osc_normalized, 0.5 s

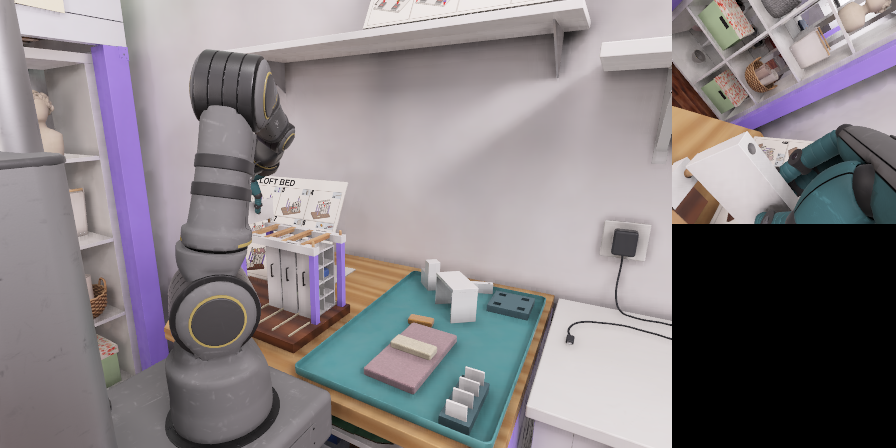R 419 285 233, 24 6 -97, 11 99 9, 9, tips 12 27 105, 21 48 106, 6 51 105. Base. Camera -244 -393 438, 80 54 -26, 56 -83 -2

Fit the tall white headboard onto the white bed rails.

[-0.001, 0.000, -0.035, 0.000, 0.000, 0.000, 1.00, 0.000, 0.000, 0.000, 0.000, 0.000, 0.000, 0.000, 0.000, 0.000, 0.000, 0.000, 0.000]
